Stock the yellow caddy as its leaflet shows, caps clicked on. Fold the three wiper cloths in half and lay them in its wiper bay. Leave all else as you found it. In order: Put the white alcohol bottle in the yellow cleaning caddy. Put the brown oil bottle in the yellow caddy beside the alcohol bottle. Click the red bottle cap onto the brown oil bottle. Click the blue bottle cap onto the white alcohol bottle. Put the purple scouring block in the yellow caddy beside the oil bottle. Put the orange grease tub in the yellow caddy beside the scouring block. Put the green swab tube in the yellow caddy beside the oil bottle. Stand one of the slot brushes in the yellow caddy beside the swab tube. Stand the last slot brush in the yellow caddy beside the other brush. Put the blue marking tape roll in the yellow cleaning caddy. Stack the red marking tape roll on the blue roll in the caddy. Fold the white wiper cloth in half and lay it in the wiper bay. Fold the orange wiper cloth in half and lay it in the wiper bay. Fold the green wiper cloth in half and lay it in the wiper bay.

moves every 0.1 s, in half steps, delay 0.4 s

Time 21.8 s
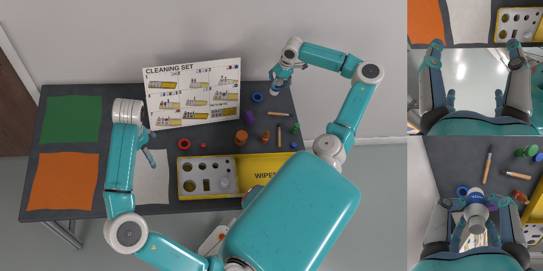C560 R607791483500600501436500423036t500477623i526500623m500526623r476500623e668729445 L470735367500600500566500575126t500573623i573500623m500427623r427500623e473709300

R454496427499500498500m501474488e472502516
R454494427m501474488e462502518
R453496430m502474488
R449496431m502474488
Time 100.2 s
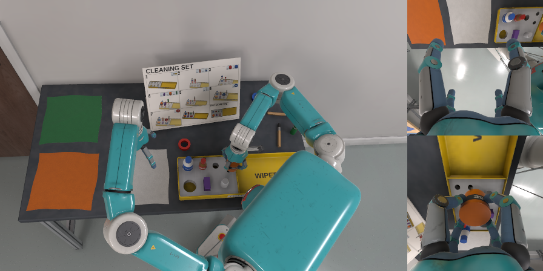C560 R554802390500600500435500424045t500470623i529500623m500529622r471500623e594757449 L470735367500600500566500575126t500573623i573500623m500427623r427500623e473709301

R419498479i471502486r529502486
R422500480i471502486r529502486
R425514483i471502486r529502486
R434530483501500502500i471502486r529502486
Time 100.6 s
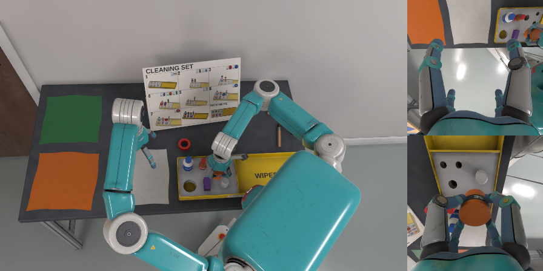C560 R538802383500600499435500424045t500470623i529500623m500529622r471500623e580757440 L470735367500600500566500575126t500573623i573500623m500427623r427500623e473709301

R456550488i471502486r529502486
R481566493i471502486r529502486
R496560497i471502486r529502486
R502544499i471502486r529502486
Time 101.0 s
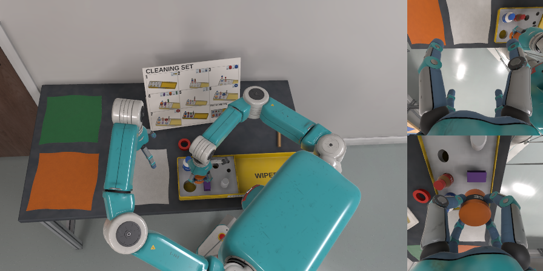C560 R520804379501600499435500424045t500470623i529500623m500529622r471500623e570756430 L470735367500600500566500575126t500573623i573500623m500427623r427500623e473709301

R502522499i471502486r529502486
Ri471502486r529502486
R502496499i471502486r529502486
Ri471502486r529502486
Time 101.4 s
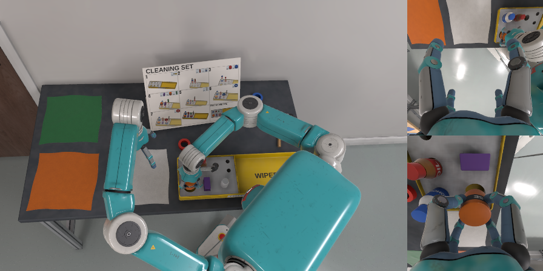C560 R514817377500600500436500424045t500470623i529500623m500529622r471500623e567763425 L470736367500600500566500575126t500573623i573500623m500427623r427500623e473709301

Ri471502486r529502486
R504498500i471502486r529502486
R507500501i471502486r529502486
Ri471503486r529503486
Ri471503486r529503486
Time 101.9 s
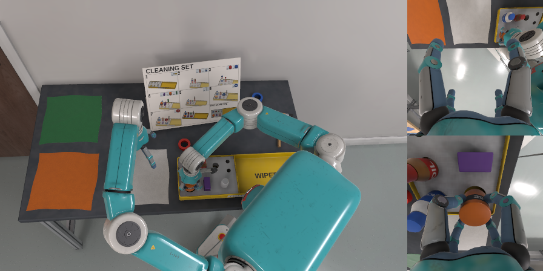C560 R514820377500600500435500424045t500470623i529500623m500529622r471500623e568765425 L470735367500600500566500575126t500573623i573500623m500427623r427500623e473709301

R502496499i471503486r529503486
Ri471503486r529503486
Ri471503486r529503486
R502500499i471503486r529503486
R502504499i471503486r529503486
R501506497i471503486r529503486
R501506497i471503486r529503486e497498499
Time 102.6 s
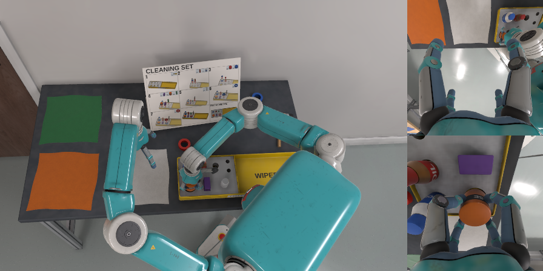C560 R515821378500600500435500424045t500470623i529500623m500529622r471500623e568765426 L470735367500600500566500575126t500573623i573500623m500427623r427500623e473709301

Ri471503486r529503486
Ri471503486r529503486
Ri471503486r529503486
R502496499i471503486r529503486
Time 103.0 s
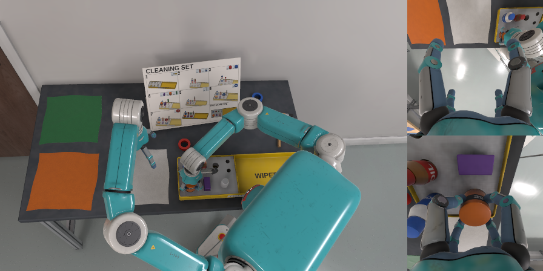C560 R515822377500600500436500424045t500470623i529500623m500529622r471500623e568766426 L470736367500600500566500575126t500573623i573500623m500427623r427500623e473709301

Ri471503486r529503486
R502500499i471503486r529503486
R502504499i471503486r529503486
R502510499i471504486r529504486
R502512499i471504486r529504486
R502512499i471504486r529504486
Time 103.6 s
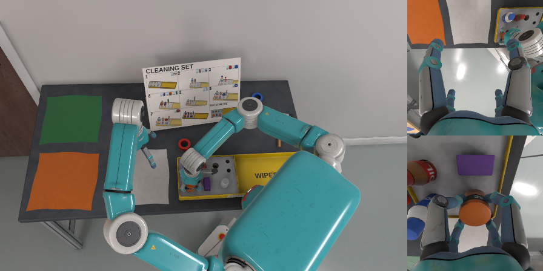C560 R515823377500600500435500424045t500470623i529500623m500529622r471500623e568765426 L470735367500600500566500575126t500573623i573500623m500427623r427500623e473709301

R501512497i471504486r529504486
R501510497i471504486r529504486
R502506499i471504486r529504486
R502502499i471504486r529504486
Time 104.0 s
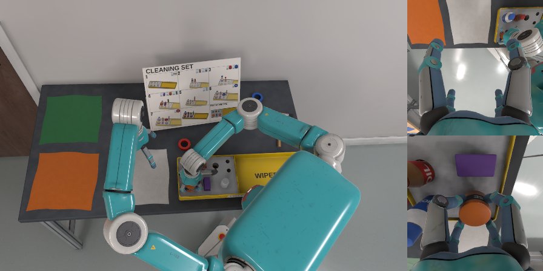C560 R515825378500600500435500424045t500470623i529500623m500529622r471500623e568767426 L470736367500600500566500575126t500573623i573500623m500427623r427500623e473709301

Ri471504486r529504486
Ri471504486r529504486
Ri471504486r529504486
Rt500515494i477502490m500478491r523502490
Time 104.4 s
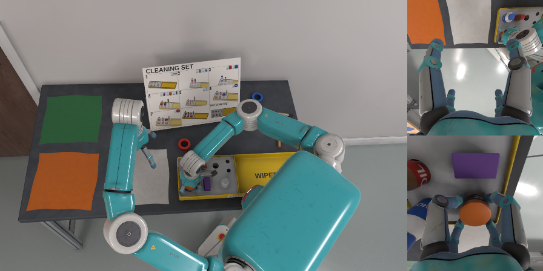C560 R515828377500600500436500424045t500470623i529500623m500529622r471500623e569768425 L470736367500600500566500575126t500573623i573500623m500427623r427500623e473709301

Rt500505499i492501498m500492498r508501498
Rt500499500i501500500m500501500r499500500
Rt500498500i502500500m500502500r498500500
Rt500497500i503500500m500503500r497500500
Rt500496500i503500500m500503500r497500500
Rt500494500i507500500m500506500r494500500
Rm500506500
Ri504500500r496500500
hold
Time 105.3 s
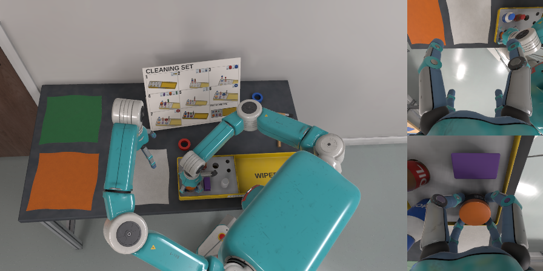C560 R515828377500600500435500424052t500467623i533500623m500532623r467500623e569768425 L470735367500600500566500575126t500573623i573500623m500427623r427500623e473709301

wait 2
R502486499
R502472499
R502456499
R502446499
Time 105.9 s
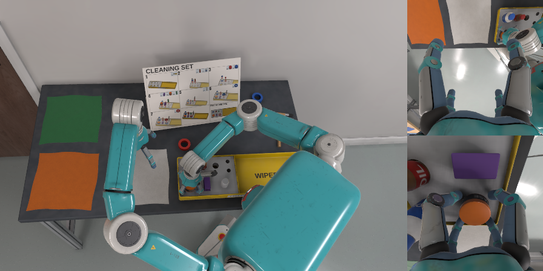C560 R515828377500600500435500424063t500462623i538500623m500538623r462500623e569768425 L470735367500600500566500575126t500573623i573500623m500427623r427500623e473709301

R500442500
R502444499
R501454497
R502466499
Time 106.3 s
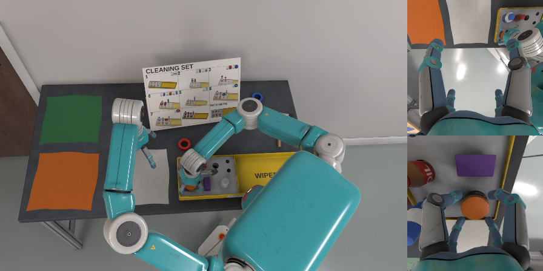C560 R515823377500600500435500424063t500461623i538500623m500538623r462500623e568766426 L470736367500600500566500575126t500573623i573500623m500427623r427500623e473709301

R502480499
hold
hold
hold
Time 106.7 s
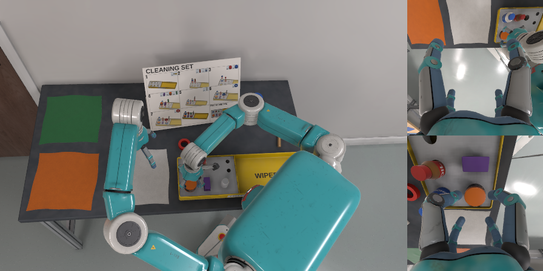C560 R515812377500600500436499424063t500461623i538500623m500538623r462500623e567760427 L470735367500600500566500575126t500573623i573500623m500427623r427500623e473709301

hold
R518496505
R538494510i499500500r501500500
R561492517t500505499i493500499m500494499r507500499
R577490521t500503500i497500500m500497500r503500500
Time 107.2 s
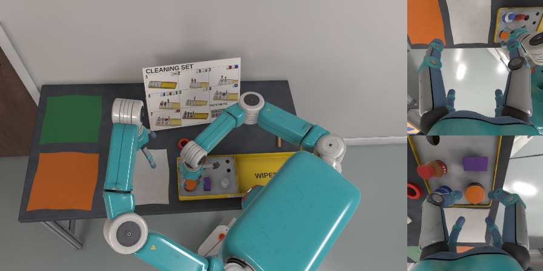C560 R515810377500600500435500424063t500461623i538500623m500538623r462500623e567759427 L470736367500600500566500575126t500573623i573500623m500427623r427500623e473709301

R582490523t500506499i491500498m500491499r509500498
R582490523t500501501i500500501m500499501r500500501
R580492528t500504499i493500499m500494499r507500499
R577492536t500499501i501500501m500501501r499500501
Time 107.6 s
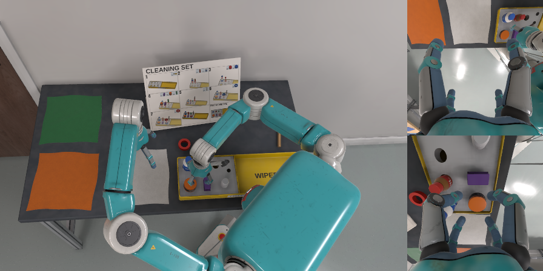C560 R525809380499600500435499424059t500464623i535500623m500536622r465500623e572759432 L470736367500600500566500575126t500573623i573500623m500427623r427500623e473709301

R571494546t500501500
R564496554t500499501i501500501m500501501r499500501
R556498562t500504500i494500499m500494499r506500499
R552500566t500503500i498500500m500498500r502500500
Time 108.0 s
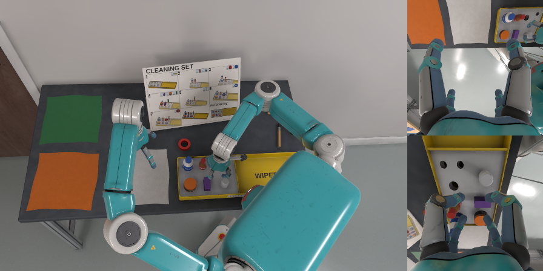C560 R542807386499600500435499424050t500468622i530500623m500531622r470500622e584760442 L470736367500600500566500575126t500573623i573500623m500427623r427500623e473709301

R550500567499500498500t500506499i491500498m500491498r508500498
R549500565t500502500i500500501m500499500r500500501
R547500566t500504499i495500499m500495499r505500499
R550498567t500499501i501500501m500502501r499500501e591472509
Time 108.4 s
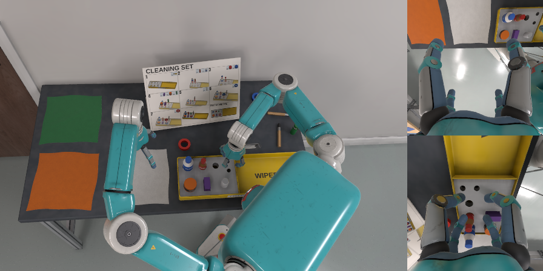C560 R556807399499600500435499424048t500469623i529500623m500530623r471500623e601758452 L470735367500600500566500575126t500573623i573500623m500427623r427500623e473709301

R552498566t500503499i495500498m500496499r505500498
R555500562t500499500i501500500m500501500r499500500
R562500554t500501501m500501501r498500501
R569500547t500500501i503500501
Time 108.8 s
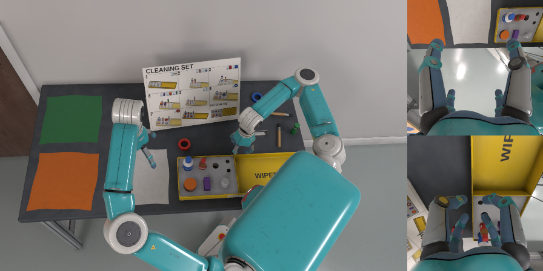C560 R567808414500600500436500423039t500473623i525500623m500526622r475500623e621755457 L470735367500600500566500575126t500573623i573500623m500427623r427500623e473709301

R575500539
R576500534498500501500
R577500531
R578498529500502500500
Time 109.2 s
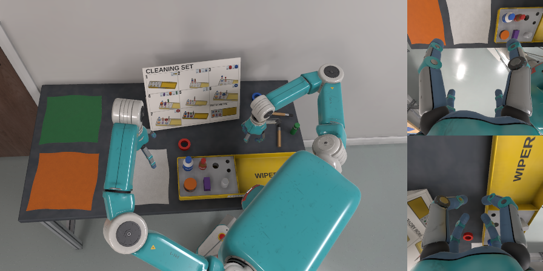C560 R580808428500600500436500423040t500473623i525500623m500526623r474500623e642748457 L470736367500600500566500575126t500573623i573500623m500427623r427500623e473709301

R579498531
R579500531
R579500531
R577500531
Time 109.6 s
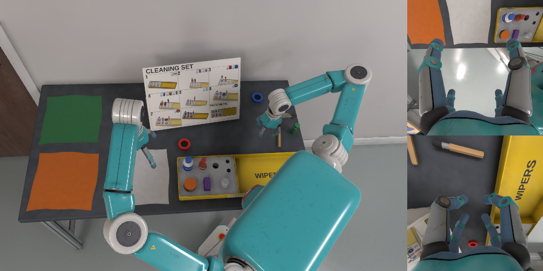C560 R597808435500600500436500423040t500473623i526500623m500527623r473500623e663738450 L470735367500600500566500575126t500573623i573500623m500427623r427500623e473709301

R577498531
R577500531501500502500
R577506531e521464452
R573514527
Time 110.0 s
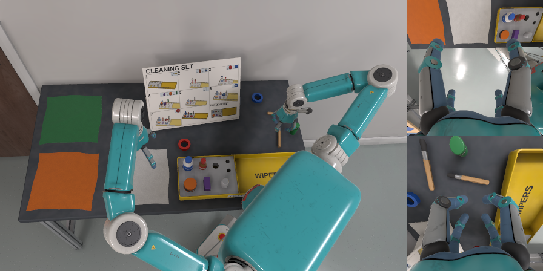C560 R614809442500600500436500423040t500473623i526500623m500527623r473500623e677724437 L470735367500600500566500575126t500573623i573500623m500427623r427500623e473709301

R545526516
R519532507
R503520501
R500506500
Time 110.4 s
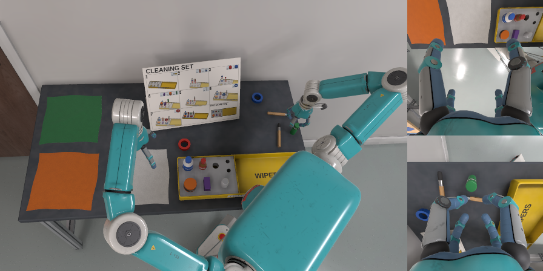C560 R631810449500600500436500423040t500473623i526500623m500527623r473500623e683713425 L470735367500600500566500575126t500573623i573500623m500427623r427500623e473709301

R502498499500502500500
hold
hold
hold
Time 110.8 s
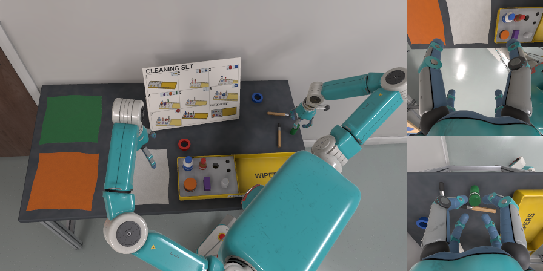C560 R635815451500600500436500423040t500473623i526500623m500527623r473500623e683713425 L470736367500600500566500575126t500573623i573500623m500427623r427500623e473709301

hold
R499506498
R500514500
R503524501
R502530499
R502532499
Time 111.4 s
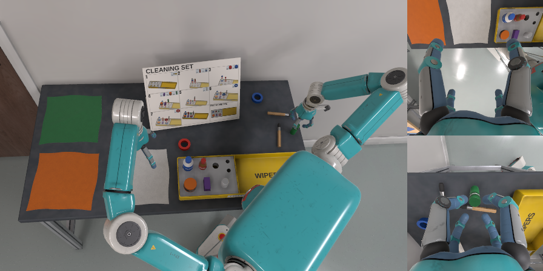C560 R635815451500600500435500424040t500473623i526500623m500527623r473500623e683713425 L470735367500600500566500575126t500573623i573500623m500427623r427500623e473709301

R500530500
R502524499
R502518499
hold
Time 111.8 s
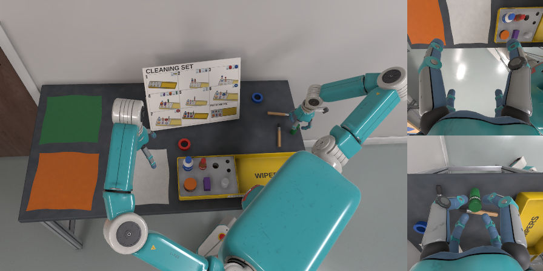C560 R635820451500600500435500424040t500473623i526500623m500527623r473500623e682716428 L470735367500600500566500575126t500573623i573500623m500427623r427500623e473709301

R500500500
hold
hold
Rt500505500i496500500m500495500r505500500
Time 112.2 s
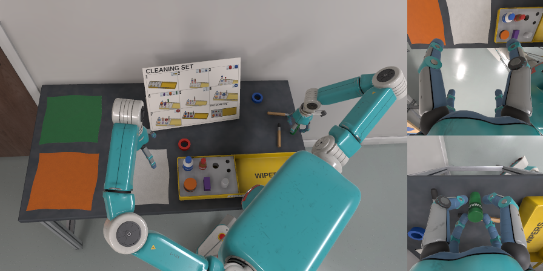C560 R635827451500600500435500424040t500473623i526500623m500527623r473500623e681720432 L470735367500600500566500575126t500573623i573500623m500427623r427500623e473709301

Rt500506500i495500500r506500500
Rt500506500i495500500m500494500
Rt500506500i495500500m500494500r506500500
Rt500506500i495500500m500494500r506500500
Rt500506500i495500500m500494500r506500500
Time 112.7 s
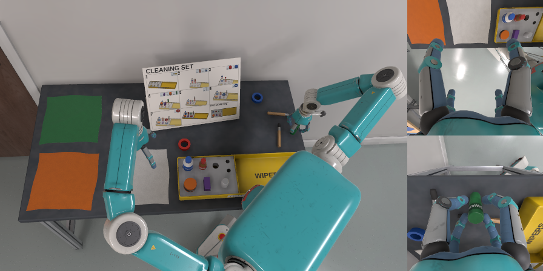C560 R635827451500600500435500424036t500476623i525500623m500525623r475500624e681720432 L470735367500600500566500575126t500573623i573500623m500427623r427500623e473709301

Ri495500500r506500500
Rt500500499i500500499m500499499
Rt500507496i492500496m500490495r508500495
Rt500512494i484500492m500483491r515500491
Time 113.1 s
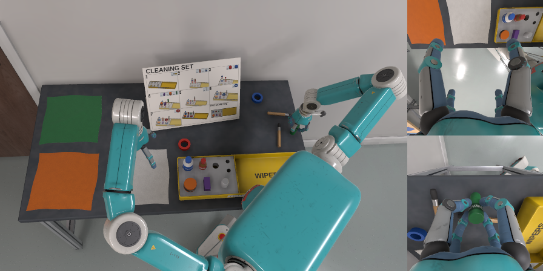C560 R635827451500600500435500424023t500483624i519500623m500519624r482500624e681720432 L470735367500600500566500575126t500573623i573500623m500427623r427500623e473709301

Rr514500492
hold
Ri486500493
hold
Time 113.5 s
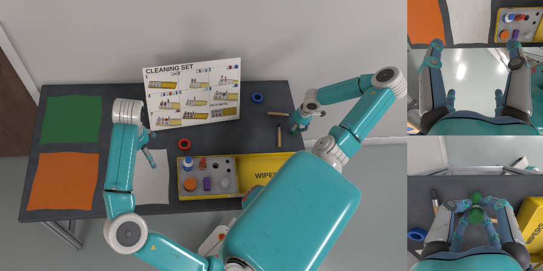C560 R635827451500600500435500424020t500484623i518500623m500518623r484500623e681720432 L470735367500600500566500575126t500573623i573500623m500427623r427500623e473709301

hold
R502480499
R502456499
R496434497
R487422495
R463436487
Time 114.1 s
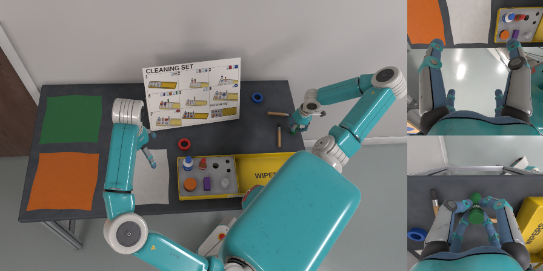C560 R635827451500600500435500424020t500485623i518500623m500517623r485500623e681720432 L470735367500600500566500575126t500573623i573500623m500427623r427500623e473709301

R439458479
R423478475
R416490474500498500500
R415496472
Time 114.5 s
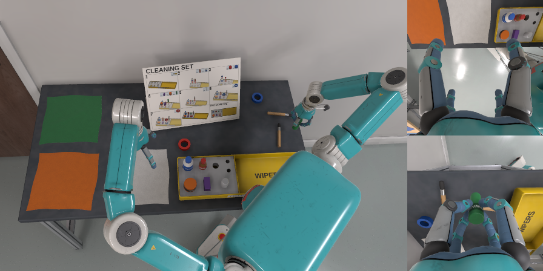C560 R633812451500600501435500424020t500485623i518500623m500517623r485500623e682713425 L470735367500600500566500575126t500573623i573500623m500427623r427500623e473709301

R417496471
R417494471
R417494471
R418494468500500500500e427564555
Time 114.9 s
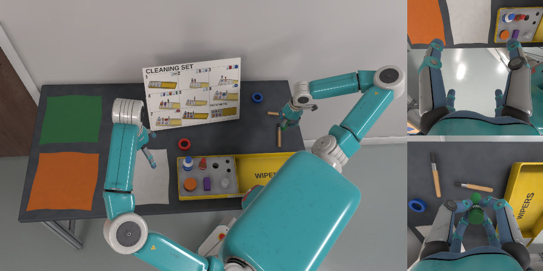C560 R616809445500600500436500423020t500485623i518500623m500517623r485500623e680719432 L470735367500600500566500575126t500573623i573500623m500427623r427500623e473709301

R420494463e417558549
R424496457e408554540
R427498451e405548533
R430498447500498500500
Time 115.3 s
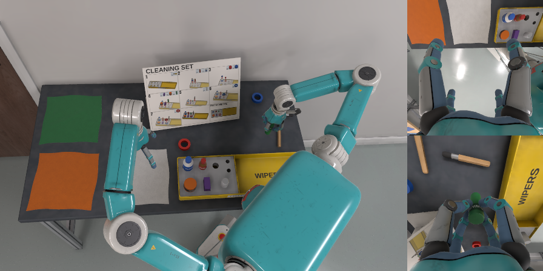C560 R597808439500600500435500424020t500485623i518500623m500517623r485500623e669734446 L470735367500600500566500575126t500573623i573500623m500427623r427500623e473709301

R430496447m501485493
R430496447
R430498447
R430498447
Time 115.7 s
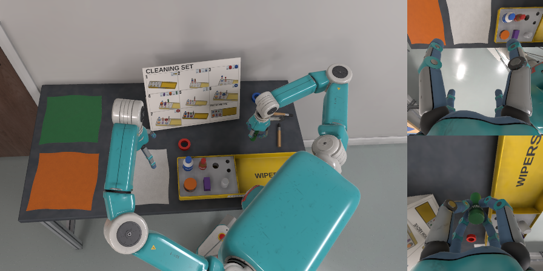C560 R580808429500600500435500424020t500485623i518500623m500517623r485500623e649746456 L470736367500600500566500575126t500573623i573500623m500427623r427500623e473710301

R430498447m501484493
R430498447502500499500m501485493
R432500446m501485493
R435510449501500502500m501485493
